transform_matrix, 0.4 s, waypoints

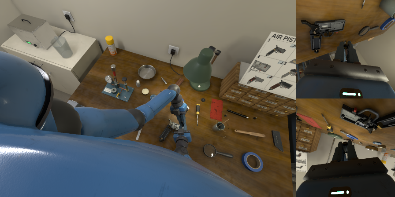R 397 -98 100, 85 5 -53, -31 85 -42, 16. L 417 -82 118, -43 -52 -74, 5 -83 55, 15. Base. Head 22 63. Camera 89 23 962, 42 17 -89, 37 -93 0
right matrix: -0.432 -0.311 0.847 0.397 -0.520 0.853 0.048 -0.098 -0.737 -0.420 -0.530 0.100; gripper: 0.016
left matrix: 0.902 0.051 -0.429 0.417 -0.199 -0.833 -0.516 -0.082 -0.384 0.551 -0.741 0.118; gripper: 0.015
base: 0.000 0.000 0.000
head: 0.375 1.098

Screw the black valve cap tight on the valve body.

right matrix: -0.433 -0.311 0.846 0.397 -0.519 0.853 0.047 -0.098 -0.737 -0.419 -0.531 0.100; gripper: 0.000
left matrix: 0.902 0.052 -0.429 0.417 -0.198 -0.832 -0.518 -0.082 -0.384 0.552 -0.740 0.118; gripper: 0.030
head: 0.374 1.098
